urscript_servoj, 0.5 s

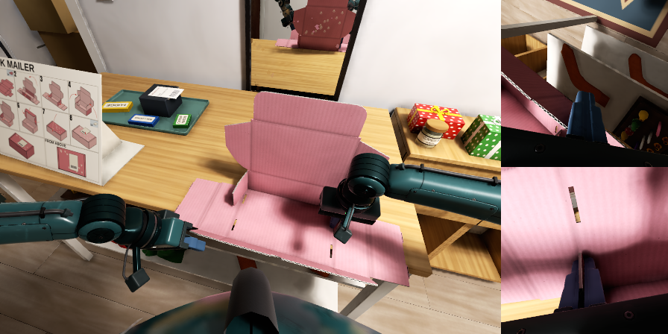R joints 63 51 -85 115 59 -81 80, 417 -206 816, 17 -3 -99, 24 97 1, 3. L joints 75 61 -109 126 65 -33 61, 352 115 828, 18 -57 -80, 22 82 -53, 0. Torso joints 382. Base. Head 0 45. Camera 108 1 1313, 71 0 -70, 0 -100 0
servoj([1.1069, 0.8942, -1.4812, 2.0032, 1.0282, -1.4060, 1.3914]) # right
rq_move(249) # right
servoj([1.3062, 1.0638, -1.8982, 2.2018, 1.1349, -0.5714, 1.0608]) # left
rq_move(255) # left
set_torso([0.382])
set_base([0.000, 0.000, 0.0000])
set_head([0.0024, 0.7833])

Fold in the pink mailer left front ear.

servoj([1.0908, 0.8932, -1.4956, 1.9898, 1.0150, -1.3828, 1.3741]) # right
rq_move(254) # right
servoj([1.5223, 0.6918, -1.8479, 1.8410, 1.7841, -0.9251, 0.7293]) # left
set_torso([0.380])
set_base([0.000, 0.000, -0.0001])
set_head([0.0046, 0.7827])
